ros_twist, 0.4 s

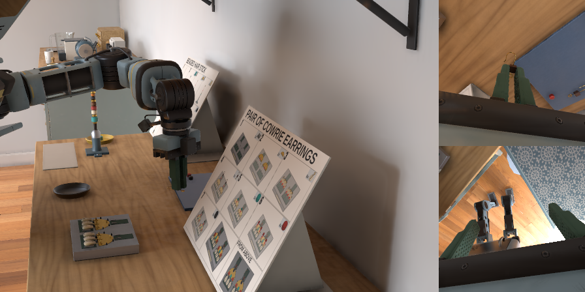R 290 -198 251, 0 0 -100, 0 -100 0, 110. L 537 277 68, 1 0 -100, 42 91 0, 10. Base. Camera 983 -1059 530, -24 94 -26, 97 25 -2

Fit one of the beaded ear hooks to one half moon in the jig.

right_twist: {linear: {x: 0.000, y: 0.000, z: 0.000}, angular: {x: 0.00, y: 0.00, z: 0.00}}
right_gripper: {position: 0.110}
left_twist: {linear: {x: -0.088, y: -0.109, z: 0.001}, angular: {x: 0.01, y: 0.00, z: -1.66}}
left_gripper: {position: 0.007}
cmd_vel: {linear: {x: 0.000, y: 0.000}, angular: {z: 0.000}}
